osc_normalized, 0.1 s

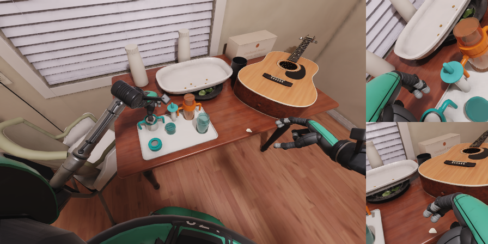R 425 -233 928, 19 70 -69, 98 -21 5, 73, tips 15 3 125, 24 90 126, 6 91 125, -10 40 66, -21 39 60. L 479 226 873, 0 0 -100, -100 -7 0, 82, tips 15 1 125, 24 -95 126, 6 -96 125, -10 -40 66, -22 -39 60. Base. Head 12 48. Camera 112 17 1332, 59 14 -79, 21 -98 -2

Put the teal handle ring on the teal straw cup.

[0.018, 0.042, -0.032, 0.038, -0.005, -0.014, -0.52, 0.000, 0.000, 0.000, 0.000, 0.000, 0.000, 0.000, 0.000, 0.000, 0.000, 0.000, 0.000, 0.000, 0.000, 0.000, 0.007, 0.035, -0.024, 0.000, 0.000, 0.000, -0.70, 0.000, 0.000, 0.000, 0.000, 0.000, 0.000, 0.000, 0.000, 0.000, 0.000, 0.000, 0.000, 0.000, 0.000, 0.000, 0.000, 0.000, 0.000, 0.000, 0.000]
